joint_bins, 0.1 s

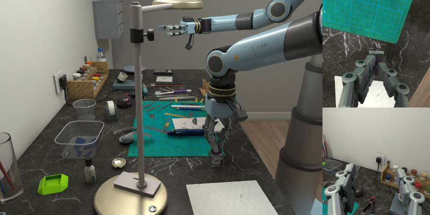R joints 30 -8 52 86 -56 -103, 636 36 288, 48 88 -4, 87 -48 7, 65. L joints -35 46 106 41 -66 -31, 185 445 61, 0 -1 -100, -68 -73 1, 4. Torso joints 560. Camera -37 1030 437, 52 -75 -40, -82 -57 0

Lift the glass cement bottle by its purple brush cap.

128 128 128 128 128 128 159 126 131 135 127 129 131 0 128
